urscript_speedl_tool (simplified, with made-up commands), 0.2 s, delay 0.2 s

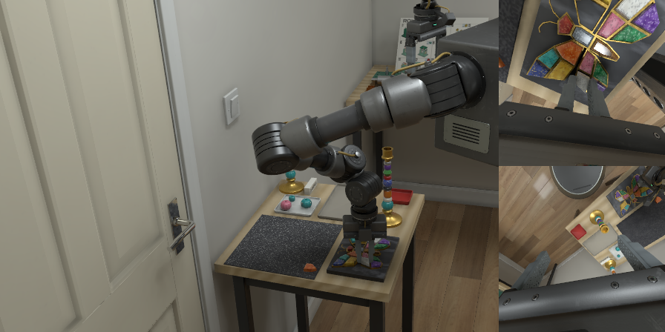R 433 504 1648, 0 100 0, -78 0 -63, 110. L 223 953 1406, 0 100 0, 99 0 -11, 20. Camera 989, -4 42 91, 100 9 0

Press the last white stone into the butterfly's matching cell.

right: speedl(in_tool([0.000, 0.000, 0.000, 0.00, 0.00, 0.00]), a=5)
right: rq_move(0)
left: speedl(in_tool([0.001, -0.002, 0.001, 0.00, 0.00, 0.00]), a=5)
left: rq_move(175)
